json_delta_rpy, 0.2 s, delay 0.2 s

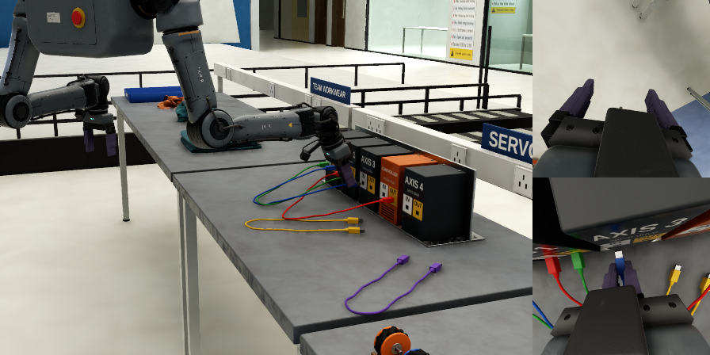R 491 -493 86, 34 -25 -91, -59 -81 0, 15. L 251 301 122, 0 0 -100, 0 -100 0, 94. Base. Camera -1152 -1352 587, 79 56 -26, 57 -82 0

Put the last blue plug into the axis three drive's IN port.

{"right": {"position": {"x": 7.6, "y": -6.1, "z": 0.7}, "grip": 0.00}}
